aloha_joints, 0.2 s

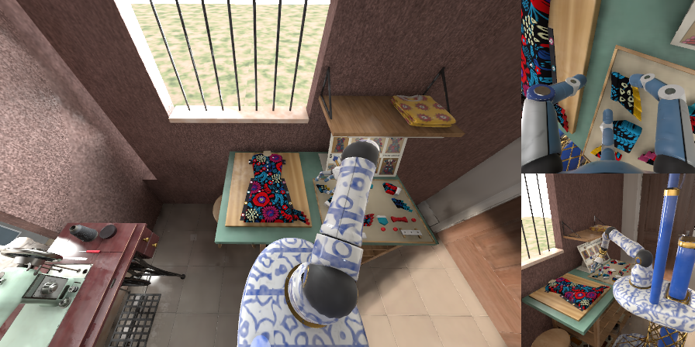R joints 21 67 -23 71 55 71 40, 558 -189 59, 10 52 -85, -24 -81 -53, 71, tips 0 -43 147, 38 22 147, -38 21 147. Torso joints 591. Base. Head 0 52. Camera 16 151 829, 62 0 -78, 0 -100 0
[0.368, 1.175, -0.399, 1.246, 0.959, 1.239, 0.706, 0.50, 0.000, -0.043, 0.147, 0.038, 0.022, 0.147, -0.038, 0.021, 0.147, 0.591, 0.000, 0.000, 0.000, 0.002, 0.900]

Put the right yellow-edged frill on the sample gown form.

[0.372, 1.199, -0.391, 1.222, 0.955, 1.237, 0.688, 0.50, 0.000, -0.044, 0.147, 0.038, 0.022, 0.147, -0.038, 0.022, 0.147, 0.590, 0.000, 0.000, 0.000, 0.003, 0.900]
